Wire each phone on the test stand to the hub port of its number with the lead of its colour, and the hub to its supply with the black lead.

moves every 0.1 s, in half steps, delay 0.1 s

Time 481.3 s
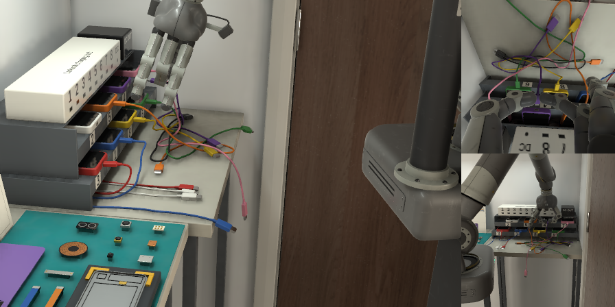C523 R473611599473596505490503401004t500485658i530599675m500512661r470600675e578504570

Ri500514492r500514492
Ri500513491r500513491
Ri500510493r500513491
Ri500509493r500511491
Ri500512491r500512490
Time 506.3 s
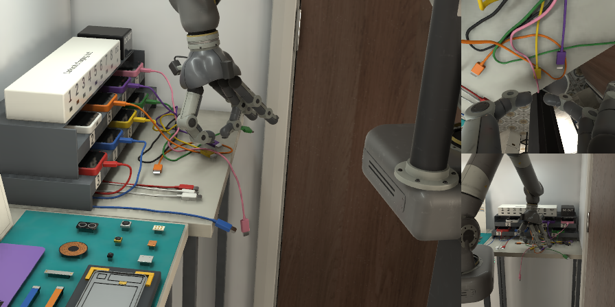C523 R502631573518598488572495569019t500478657i530625657m500520660r470622659e563503553

hold
hold
hold
hold
hold
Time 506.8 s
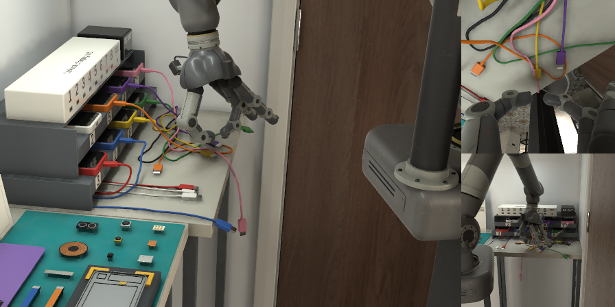C523 R502631573518598488572495569019t500478657i530625657m500520660r470622659e563503553

hold
hold
hold
hold
hold
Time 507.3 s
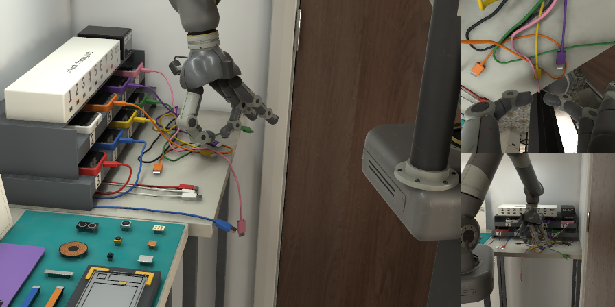C523 R502631573518598488572495569019t500478657i530625657m500520660r470622659e563503553

hold
hold
hold
R507492496501478502500t500502500m500498500r500503497
R515484493505452504500i500499501m500497499r500502498
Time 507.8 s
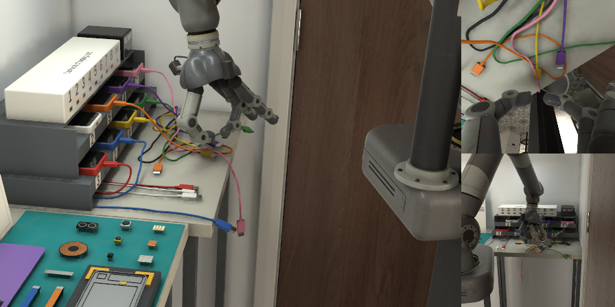C523 R503631572518598490567495574018t500478657i530625657m500519660r470622659e564503553

R520478490506436506500i500499500m500498500r500503497
R522474486507424507500t500502499i500499501m500497498r500502498
R524474485505412508500t500501501i500500499m500500501r500503497
R525474487504406510500t500501499i500502498m500498499
R520478490501402509500t500500501i500503497m500501501r500505496
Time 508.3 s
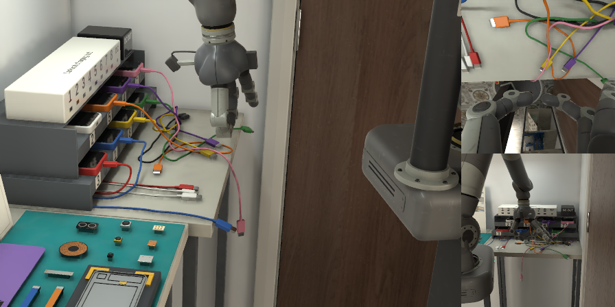C523 R508624569511599507497493600013t500480658i530621660m500517660r470620661e576494545

R516482492501402509500i500505496
R512488493498408508500
R510490494497412507500r500501499
R508494497499414506500i500501499
R508498497498418504500
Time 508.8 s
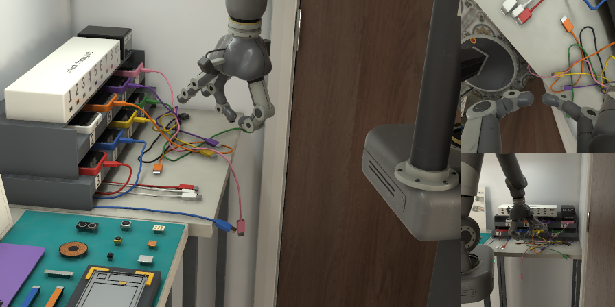C523 R511621568495599509421491561014t500480658i530625656m500517660r470625657e588489541

R507500496499416503500
R505506497503412501500
R504512495504408500500
R506518494510404501500
R507520496514404503500
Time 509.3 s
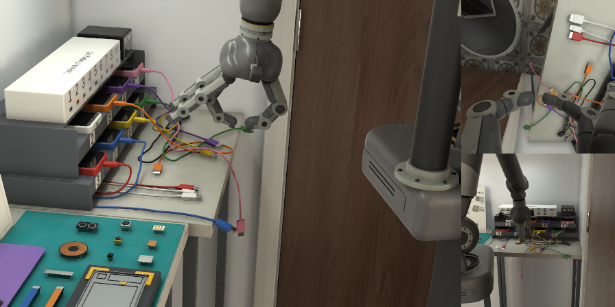C523 R512623566488599506403489478014t500480658i530625656m500517660r470625657e592489543

R506522494513408506500
R504524495513414509500
R505522497511428510500
R505518497508440509500
R503514498505454508500
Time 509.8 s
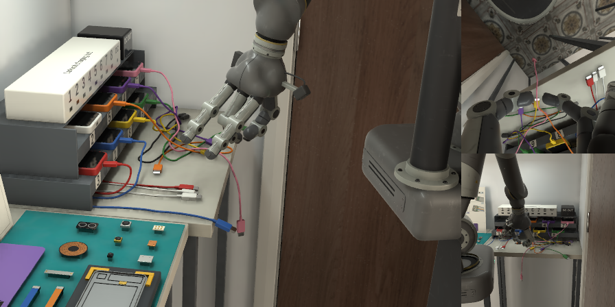C523 R514629565477597503446490416014t500480658i530625656m500517660r470625657e595489547

R501510502504468507500
hold
R502500499500496500500
R499500498
hold
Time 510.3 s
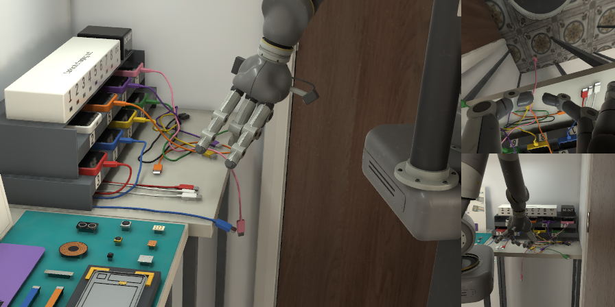C523 R514630565474597501460490409014t500480658i530625656m500517660r470625657e596490550

hold
hold
R504510502500496507500
R507522503498488515500
R509532504497484521500
R508536502499482524500
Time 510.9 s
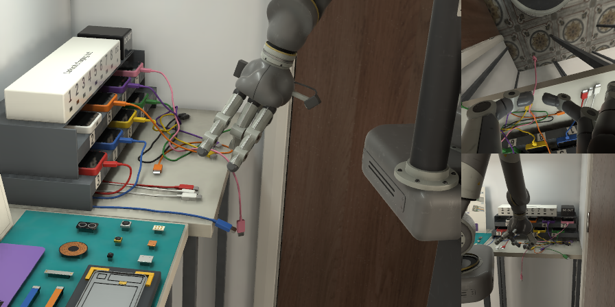C523 R514634565467594499466487407014t500480658i530625656m500517660r470625657e598492557

R502538499499484522500
R497538499498488515500
R491534501498494508500
R490526499
R491520496
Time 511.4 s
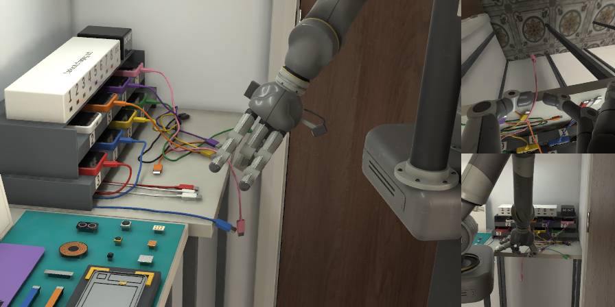C523 R513643565454589493478481404014t500480658i530625656m500517660r470625657e597499571

R492514498
hold
R500502500
hold
hold
